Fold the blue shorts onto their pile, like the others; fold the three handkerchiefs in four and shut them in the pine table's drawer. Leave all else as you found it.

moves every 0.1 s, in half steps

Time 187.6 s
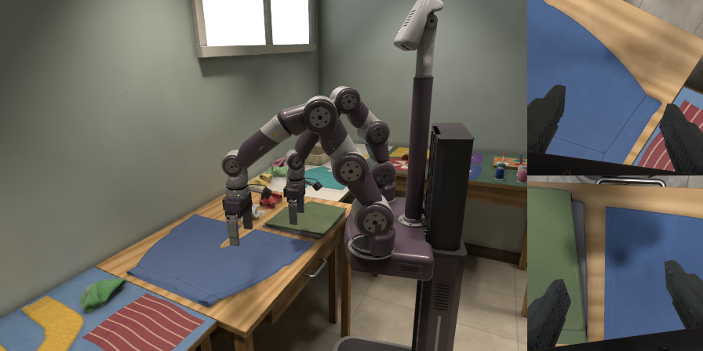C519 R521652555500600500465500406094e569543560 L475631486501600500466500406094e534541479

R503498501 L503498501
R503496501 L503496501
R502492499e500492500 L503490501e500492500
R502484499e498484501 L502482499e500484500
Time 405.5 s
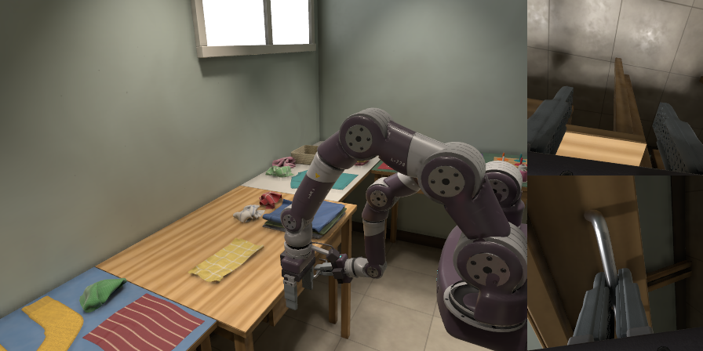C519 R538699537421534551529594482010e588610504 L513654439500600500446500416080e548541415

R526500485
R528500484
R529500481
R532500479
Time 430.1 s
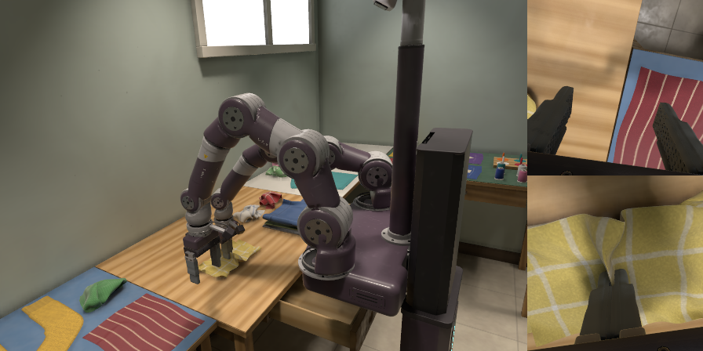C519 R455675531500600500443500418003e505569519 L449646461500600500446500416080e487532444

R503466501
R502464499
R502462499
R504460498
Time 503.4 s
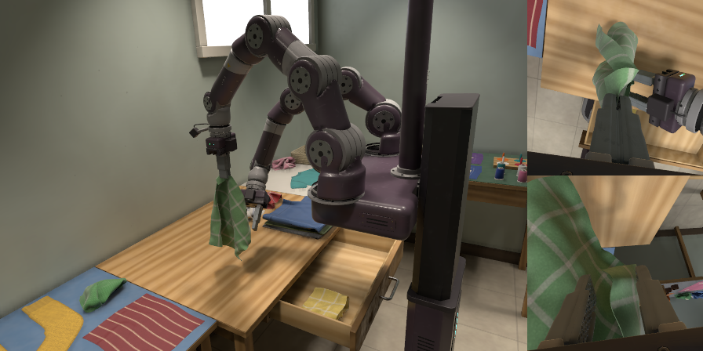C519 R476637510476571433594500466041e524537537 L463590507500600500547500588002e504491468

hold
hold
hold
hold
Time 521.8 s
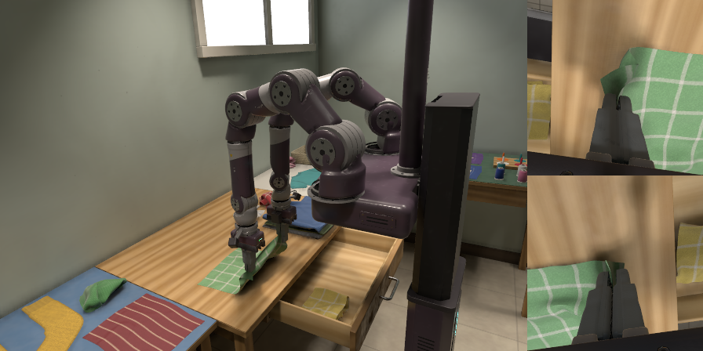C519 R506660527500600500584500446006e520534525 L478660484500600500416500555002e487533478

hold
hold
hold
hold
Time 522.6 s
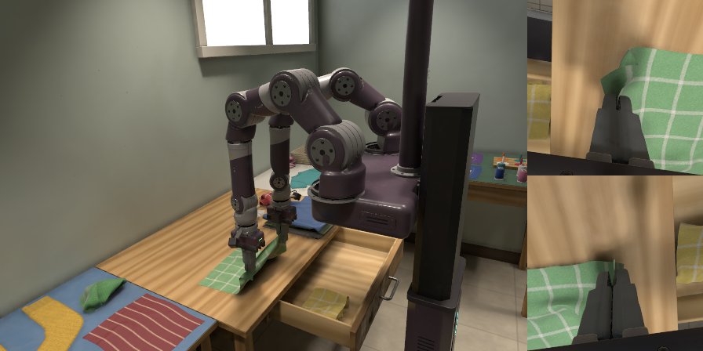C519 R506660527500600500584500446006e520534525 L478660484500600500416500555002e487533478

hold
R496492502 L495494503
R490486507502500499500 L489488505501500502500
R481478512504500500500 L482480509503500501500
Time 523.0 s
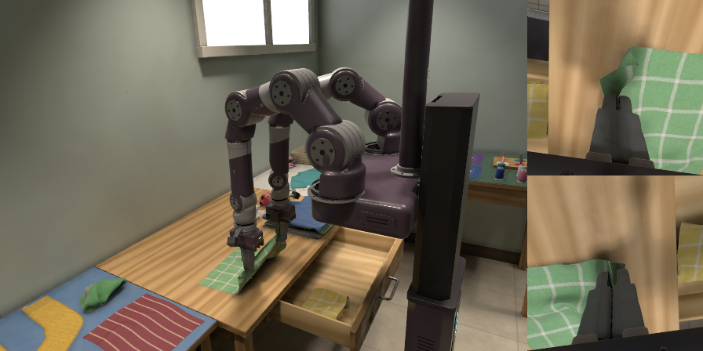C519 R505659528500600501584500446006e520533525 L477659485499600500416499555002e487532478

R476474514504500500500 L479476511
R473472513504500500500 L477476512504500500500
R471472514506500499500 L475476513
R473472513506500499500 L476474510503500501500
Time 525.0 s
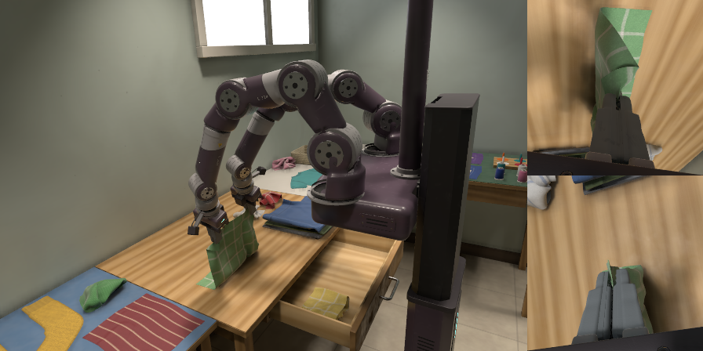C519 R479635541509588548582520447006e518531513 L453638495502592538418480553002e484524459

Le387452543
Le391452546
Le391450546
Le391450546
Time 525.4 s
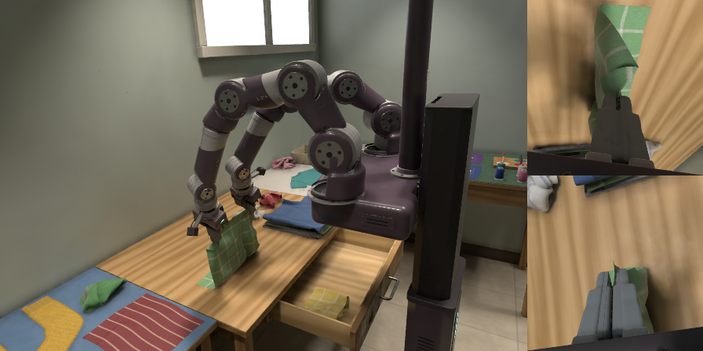C519 R479635541509587548582521447006e518531513 L453638495502592539418479553002e484524459

Le391450546
R503498501 Le391450546
Le391450546
Le391450546
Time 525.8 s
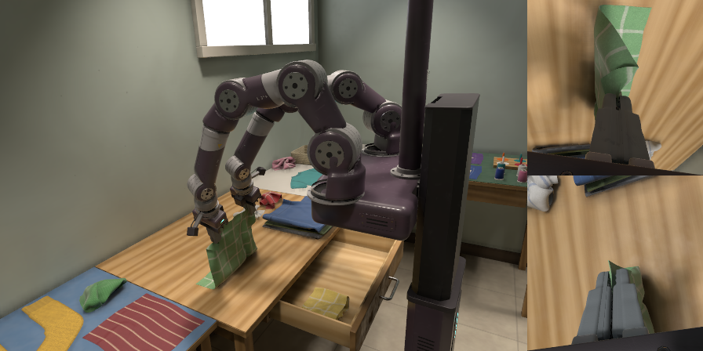C519 R479635541509587548582521447006e518531513 L453638495502592539418479553002e484524459

Le391450546
R505498502 Le391450546
R505498502 Le391450546
Le391450546
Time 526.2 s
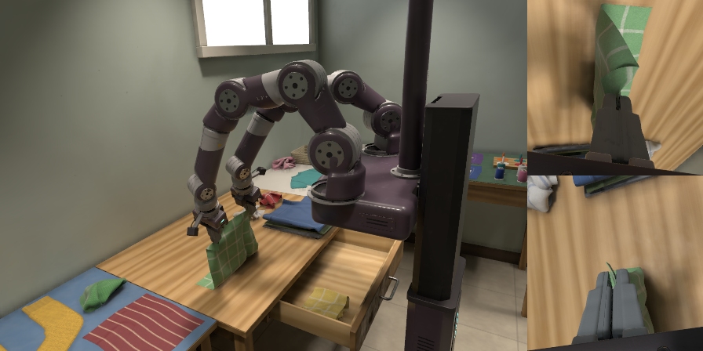C519 R479635541509587548582521447006e518531513 L453638495502592539418479553002e484524459

Le391450546
Le391450546
Le391450546
Le391450546
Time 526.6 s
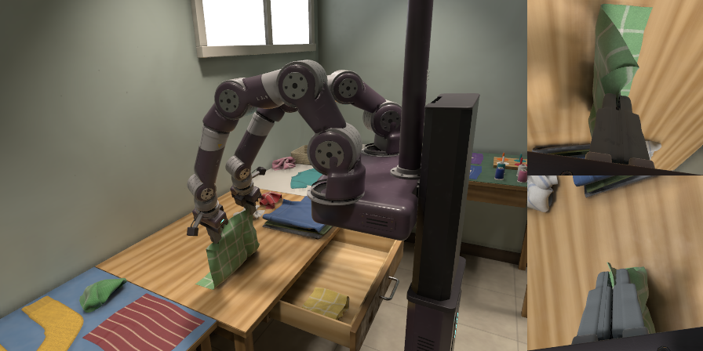C519 R479635541509587548582521447006e518531513 L453638495502592539418479553002e484524459

Le391450546
hold
hold
hold
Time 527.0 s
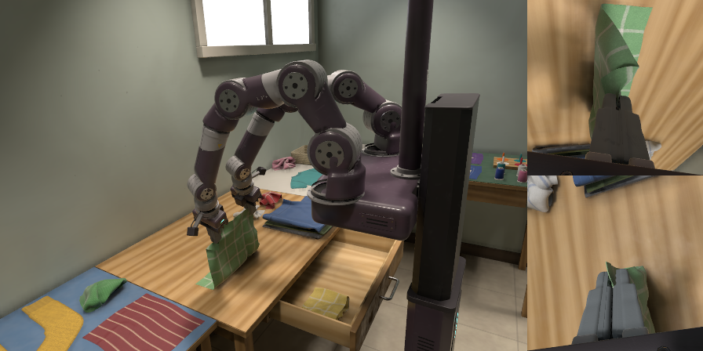C519 R479635541509587548582521447006e518531513 L453638495502592539418479553002e484524459

hold
hold
hold
hold
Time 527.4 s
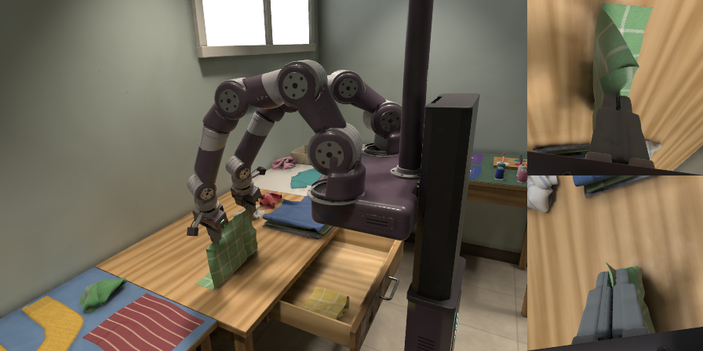C519 R479635541509587548582521447006e518531513 L453638495502592539418479553002e484524459

hold
hold
hold
hold
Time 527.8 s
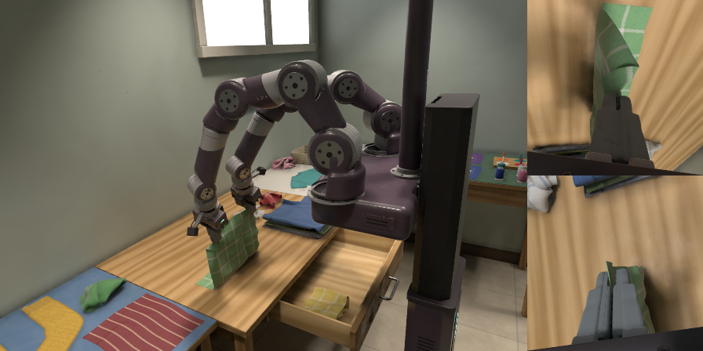C519 R479635541509587548582521447006e518531513 L453638495502592539418479553002e484524459

hold
hold
hold
hold
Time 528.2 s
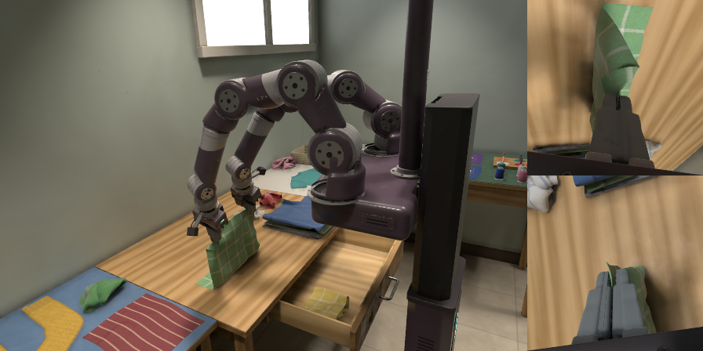C519 R479635541509587548582521447006e518531513 L453638495502592539418479553002e484524459

hold
hold
hold
hold
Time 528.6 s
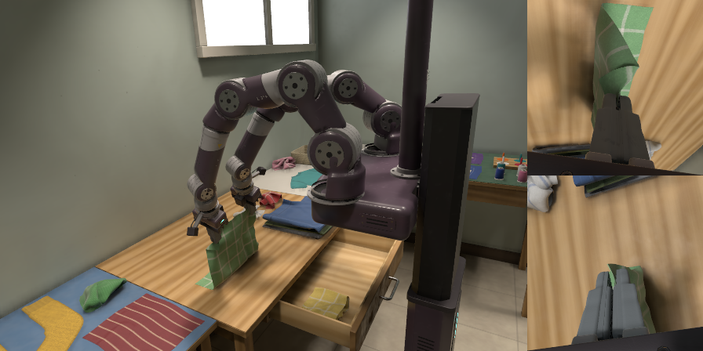C519 R479635541509587548582521447006e518531513 L453638495502592539418479553002e484524459

hold
hold
hold
hold
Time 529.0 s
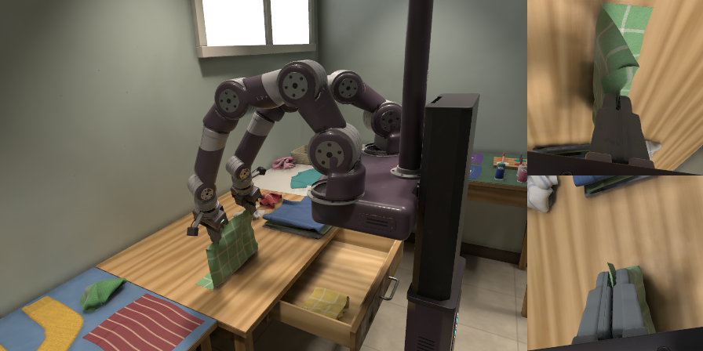C519 R479635541509587548582521447006e518531513 L453638495502592539418479553002e484524459

hold
hold
hold
hold
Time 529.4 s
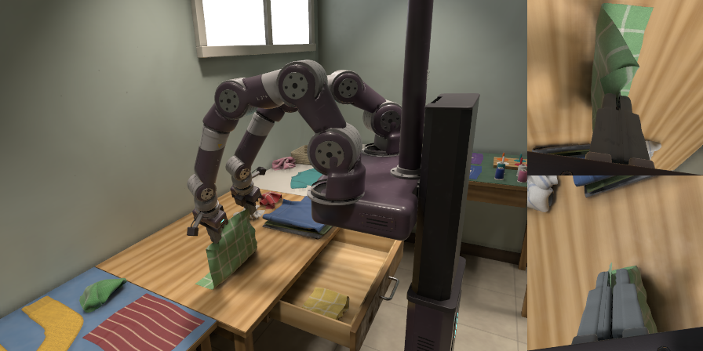C519 R479635541509587548582521447006e518531513 L453638495502592539418479553002e484524459

hold
hold
hold
hold
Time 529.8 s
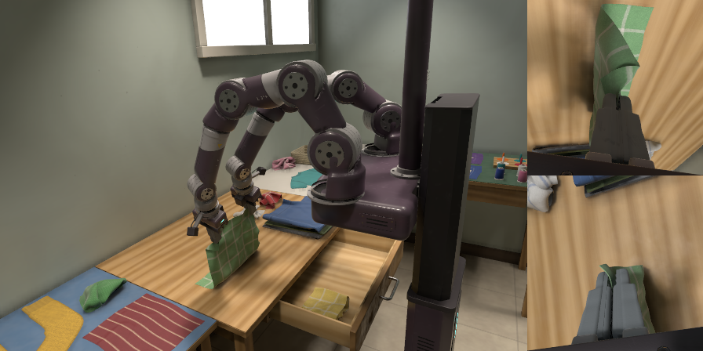C519 R479635541509587548582521447006e518531513 L453638495502592539418479553002e484524459

hold
hold
hold
hold
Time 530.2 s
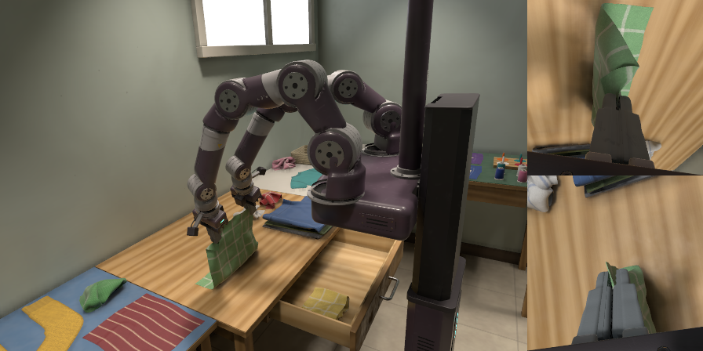C519 R479635541509587548582521447006e518531513 L453638495502592539418479553002e484524459

hold
hold
hold
hold
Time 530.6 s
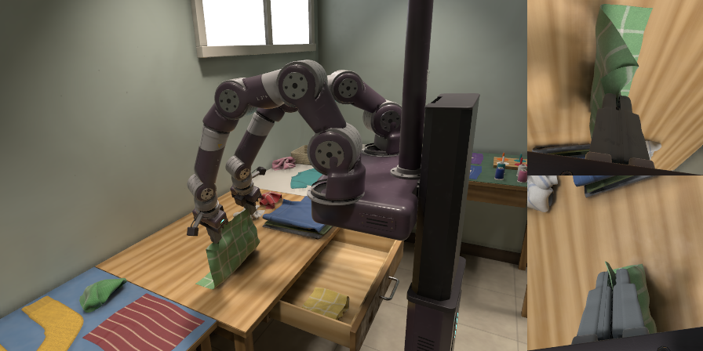C519 R479635541509587548582521447006e518531513 L453638495502592539418479553002e484524459

hold
hold
hold
hold
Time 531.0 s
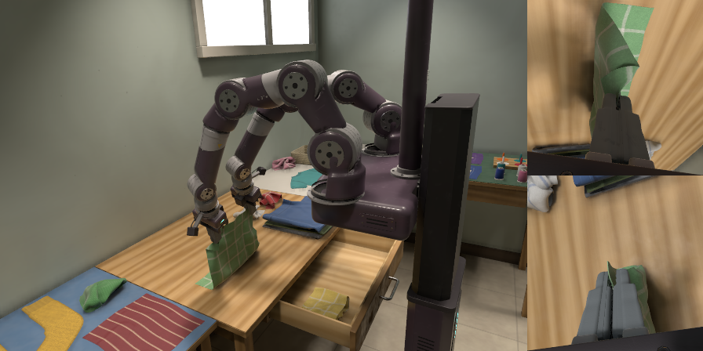C519 R479635541509587548582521447006e518531513 L453638495502592539418479553002e484524459

hold
hold
hold
hold
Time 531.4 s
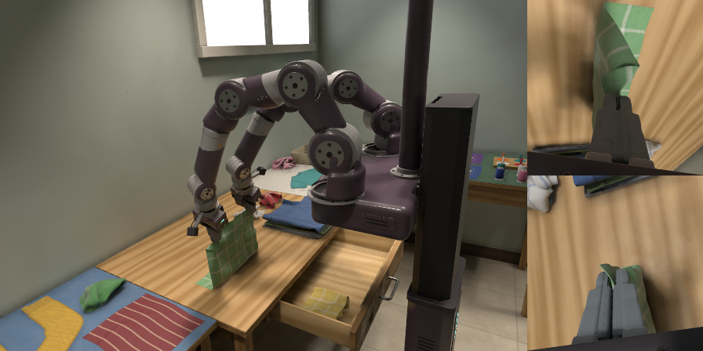C519 R479635541509587548582521447006e518531513 L453638495502592539418479553002e484524459

hold
hold
hold
hold
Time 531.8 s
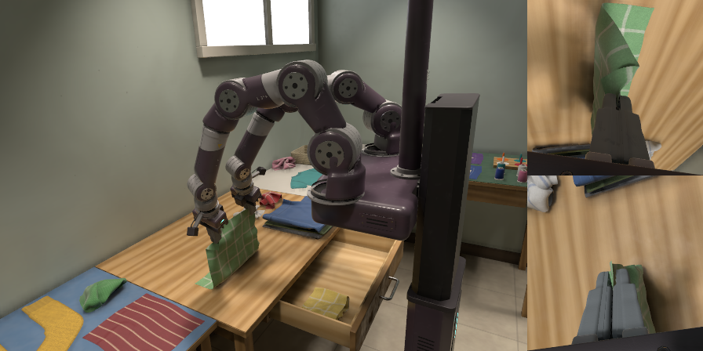C519 R479635541509587548582521447006e518531513 L453638495502592539418479553002e484524459

hold
hold
hold
hold
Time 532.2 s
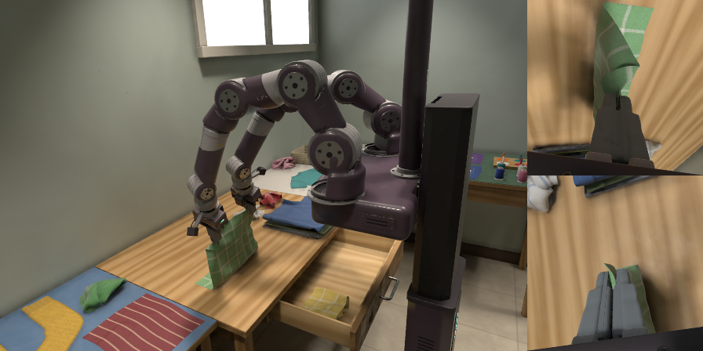C519 R479635541509587548582521447006e518531513 L453638495502592539418479553002e484524459

hold
hold
hold
hold
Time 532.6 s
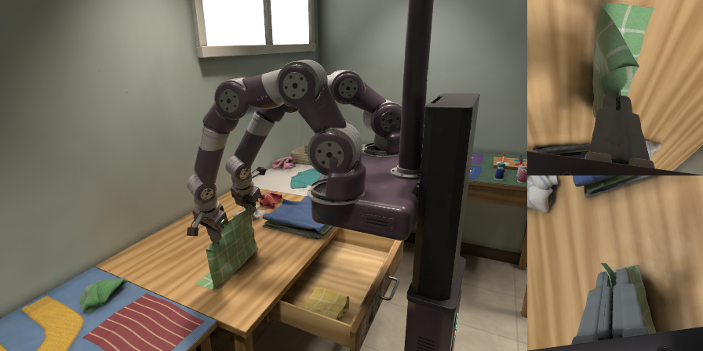C519 R479635541509587548582521447006e518531513 L453638495502592539418479553002e484524459

hold
hold
hold
hold
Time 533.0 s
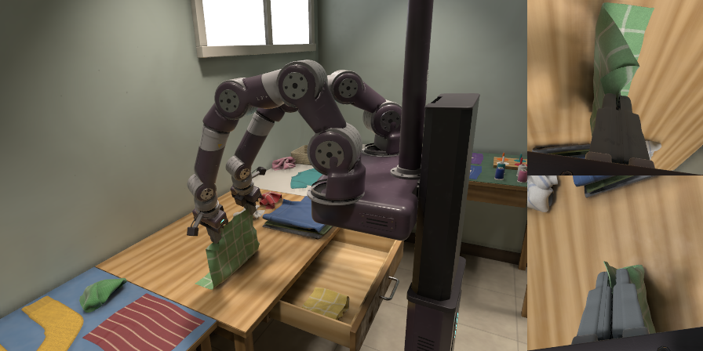C519 R479635541509587548582521447006e518531513 L453638495502592539418479553002e484524459

hold
hold
hold
hold
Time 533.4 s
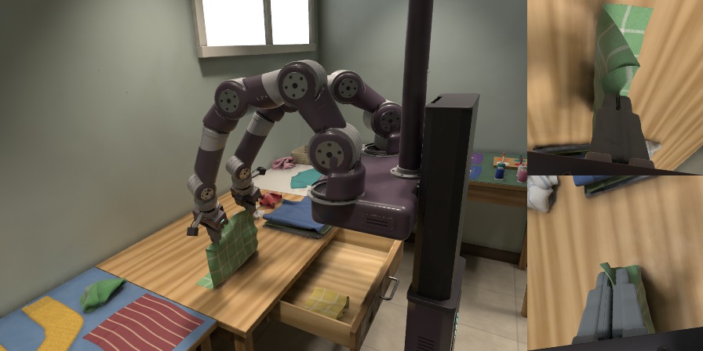C519 R479635541509587548582521447006e518531513 L453638495502592539418479553002e484524459

hold
hold
hold
hold
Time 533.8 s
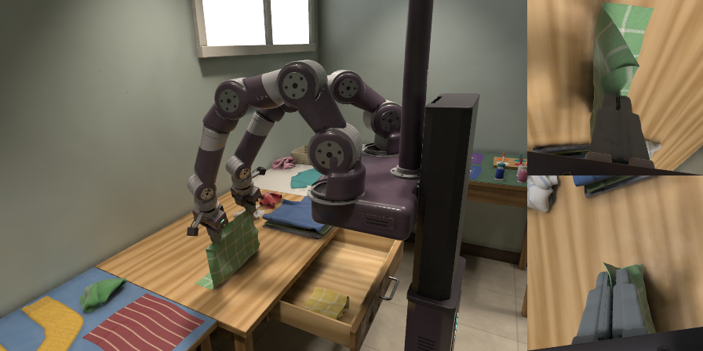C519 R479635541509587548582521447006e518531513 L453638495502592539418479553002e484524459

hold
hold
hold
hold
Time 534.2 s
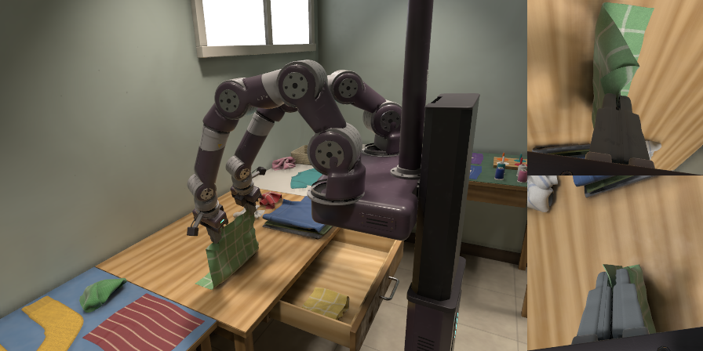C519 R479635541509587548582521447006e518531513 L453638495502592539418479553002e484524459

hold
hold
hold
hold
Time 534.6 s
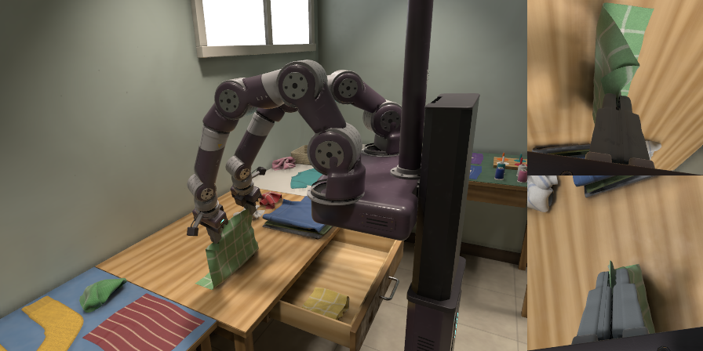C519 R479635541509587548582521447006e518531513 L453638495502592539418479553002e484524459

hold
hold
hold
hold
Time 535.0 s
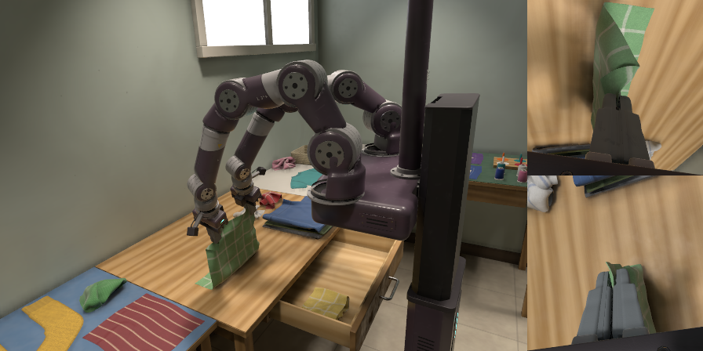C519 R479635541509587548582521447006e518531513 L453638495502592539418479553002e484524459

hold
hold
hold
hold
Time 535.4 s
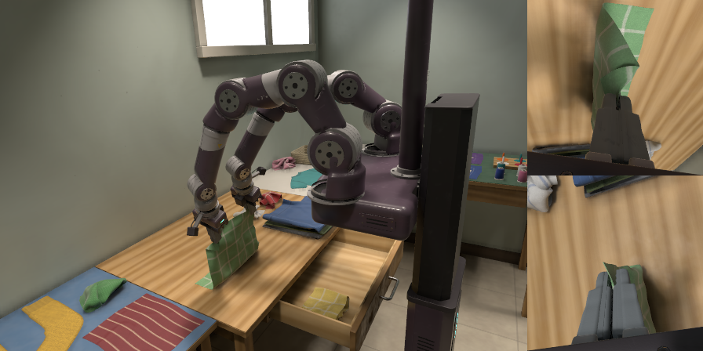C519 R479635541509587548582521447006e518531513 L453638495502592539418479553002e484524459

hold
hold
hold
hold
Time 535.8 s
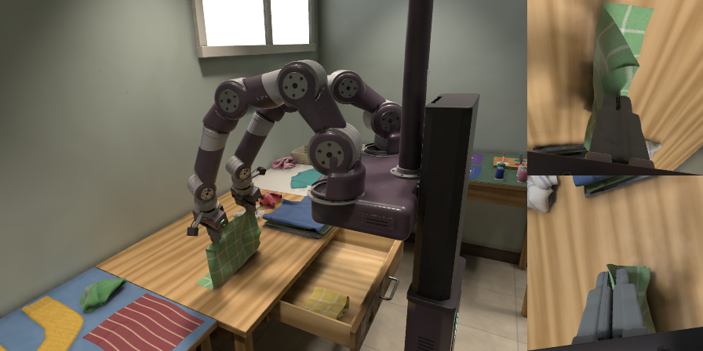C519 R479635541509587548582521447006e518531513 L453638495502592539418479553002e484524459

hold
hold
hold
hold
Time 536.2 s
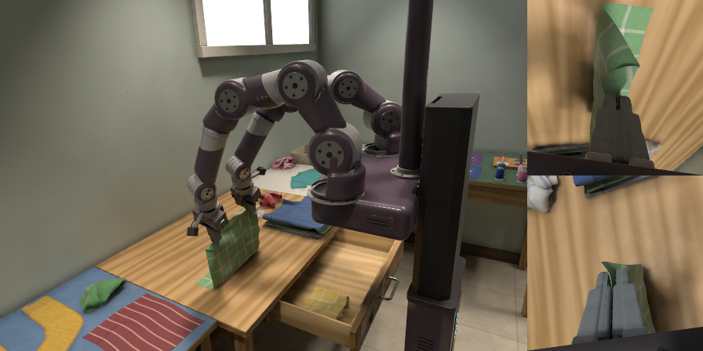C519 R479635541509587548582521447006e518531513 L453638495502592539418479553002e484524459

hold
R509506496498500501500 L505504497499500498500
R514516493 L511514495495498498500
R518526491497500499500 L514522493491498496500
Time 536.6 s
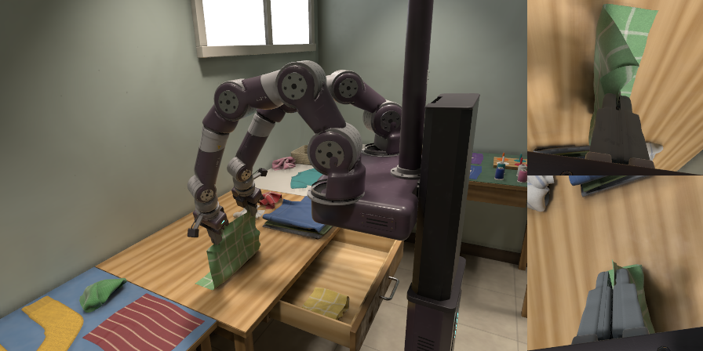C519 R480637540509587548582521447006e518531513 L454639494503593538418481553002e483525460

R521534487496500497500 L516528492488500495500
R517538489496498497500 L514532493488500495500
R512538492 L511534495488498495500
R505536497496500500500 L505534497489498496500
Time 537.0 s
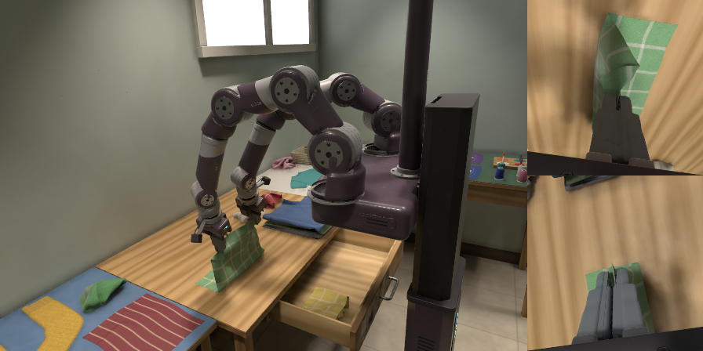C519 R483644538511588546583518447006e517537512 L456646493507595531417489554002e480529463

R501536502 L500534500492500497500
R497538504 L496534504492500497500
R494536505499500503500 L494532505492500497500
R492532506 L490530507
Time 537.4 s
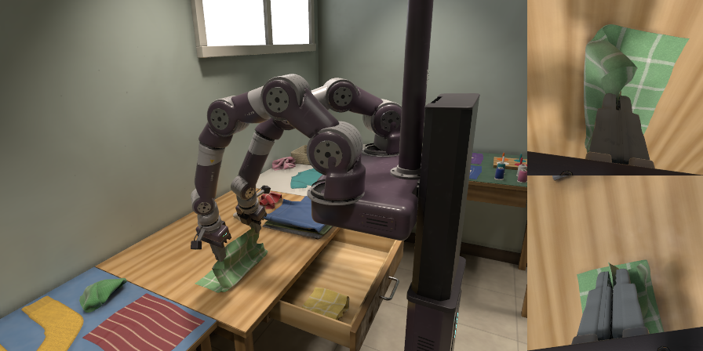C519 R483653538511589545583517446006e515544513 L455654493510597524416495555002e476536467

R491528509 L488526508498498501500
R485526510498498501500 L487524509
R481524512 L484522513499500503500
R482522513 L480520514
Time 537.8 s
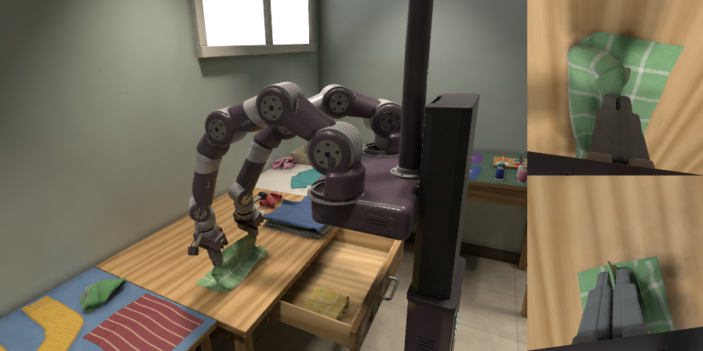C519 R479660541511589544583516446006e514552515 L451661495510597522416496554002e474543469

R480520514 L480520514499500503500
R481522512 L482520513500500504500
R485524510499500503500 L484520513501500506500
R487522511 L485522510501500506500
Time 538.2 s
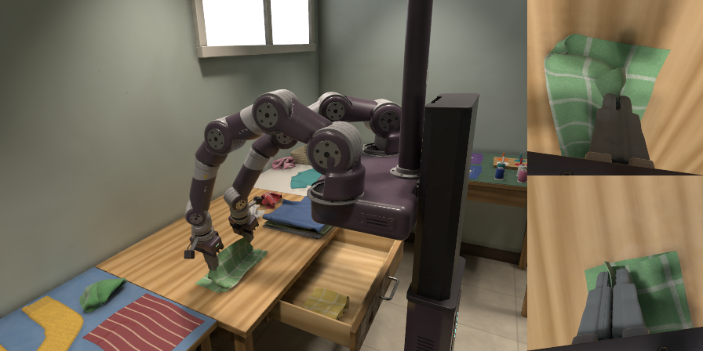C519 R474666543510590543583517446006e513560516 L447666498508597522416494555002e473549470

R486522512 L485522510501500506500
R487522509499498503500 L487520509503498505500
R488522508 L488520508503498505500
R490520507 L490520507
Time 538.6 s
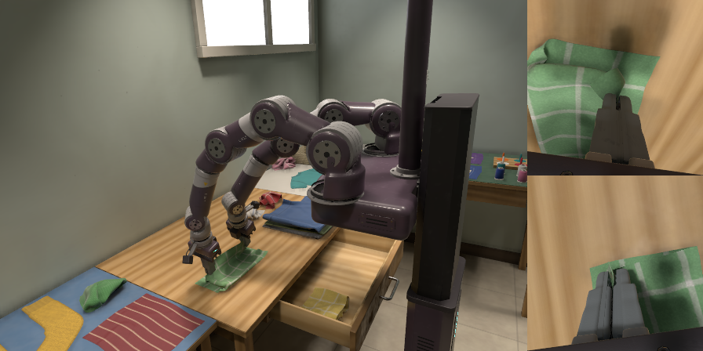C519 R472670545509590543583517447006e513567518 L444670500504597523416491554002e473555471

R495520507 L492518506500500504500
R496516504 L494514505
R497514504 L497512504502500504500
R501510502 L499508503
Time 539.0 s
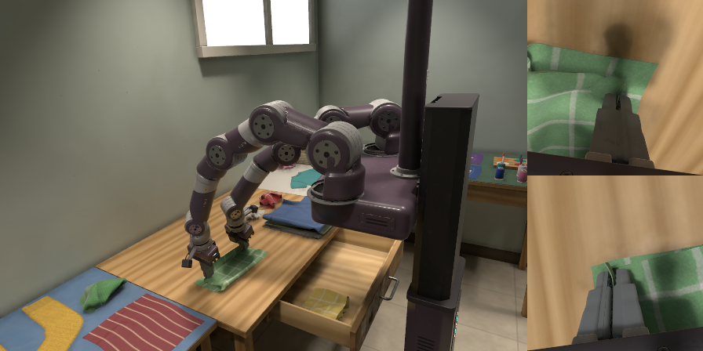C519 R470675547509590543583517447006e514574518 L441675502502597524417489554002e473559471

R501506502 L499504503
hold
hold
hold
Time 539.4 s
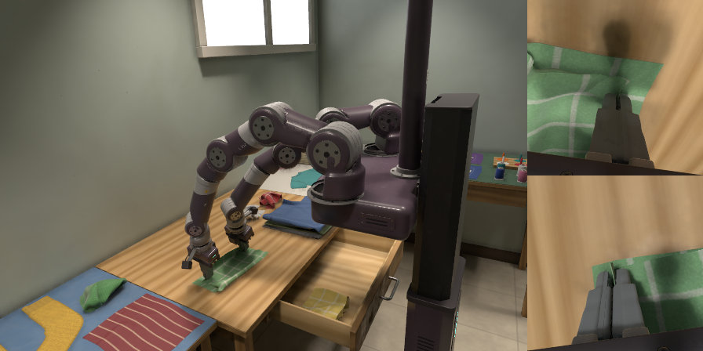C519 R469676547509590543583517447006e514575518 L441676502502597524417488554002e473560471

hold
hold
R502496499
hold
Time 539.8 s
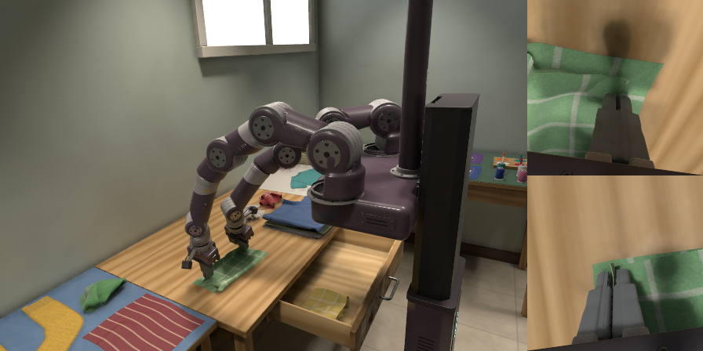C519 R469676547509590543583517447006e514575518 L441676502502597524417488554002e473560471

hold
hold
hold
hold
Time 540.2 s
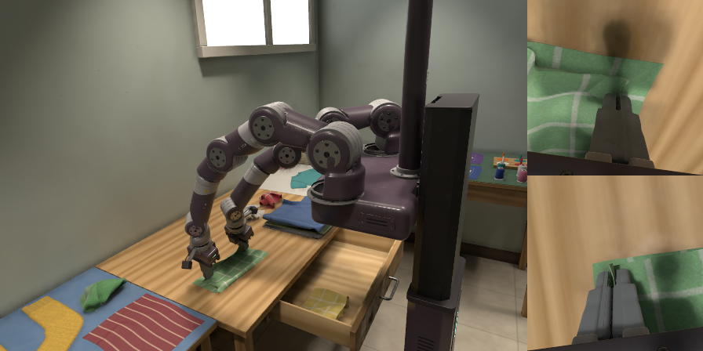C519 R469676547509590543583518447006e514575518 L441676502502597524417488554002e473560471

hold
hold
hold
hold
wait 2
